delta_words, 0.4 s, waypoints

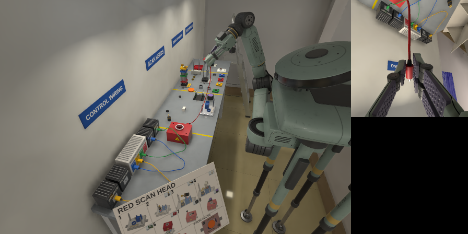R 142 327 877, -71 63 -32, 40 -2 -92, 12. Base. Camera 1672, -3 61 79, 100 5 0

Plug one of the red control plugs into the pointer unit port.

R left 45 up 4 near 74 tipnear 26 cw 6 tipright 13 close 12 B500500500
